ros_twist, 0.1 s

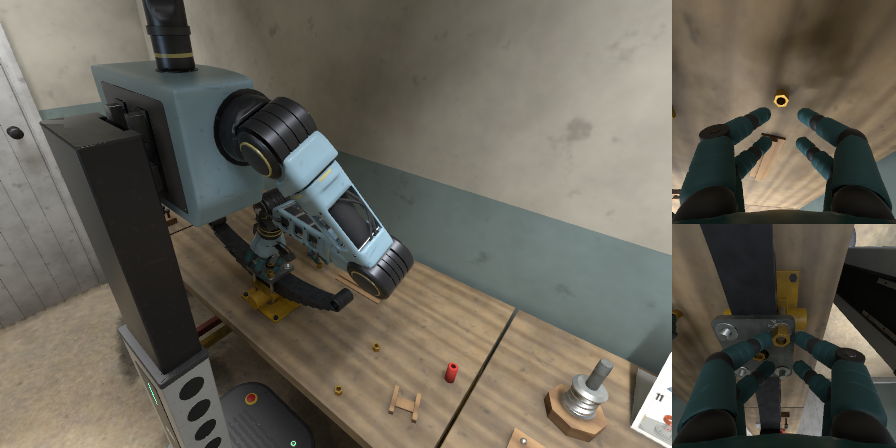R 178 -14 152, 0 25 -97, -100 -1 0, 21, tips 18 -19 131, 19 18 131, -19 18 131, -19 -18 131. L 423 -3 50, 7 -24 -97, 95 30 0, 27, tips 18 22 131, 19 -22 131, -19 -22 131, -19 22 131. Base. Camera -245 -627 740, 64 56 -52, 66 -75 2

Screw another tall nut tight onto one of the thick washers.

right_twist: {linear: {x: 0.000, y: 0.000, z: 0.000}, angular: {x: 0.00, y: 0.00, z: 0.00}}
right_gripper: {position: 0.019}
right_thumb: {thumb_x: 0.000, thumb_y: 0.000, thumb_z: 0.000}
right_index: {index_x: 0.000, index_y: 0.000, index_z: 0.000}
right_middle: {middle_x: 0.000, middle_y: 0.000, middle_z: 0.000}
right_ring: {ring_x: 0.000, ring_y: 0.000, ring_z: 0.000}
left_twist: {linear: {x: 0.000, y: 0.000, z: 0.000}, angular: {x: 0.00, y: 0.00, z: 0.00}}
left_gripper: {position: 0.027}
left_thumb: {thumb_x: 0.000, thumb_y: 0.000, thumb_z: 0.000}
left_index: {index_x: 0.000, index_y: 0.000, index_z: 0.000}
left_middle: {middle_x: 0.000, middle_y: 0.000, middle_z: 0.000}
left_ring: {ring_x: 0.000, ring_y: 0.000, ring_z: 0.000}
cmd_vel: {linear: {x: 0.000, y: 0.000}, angular: {z: 0.00}}
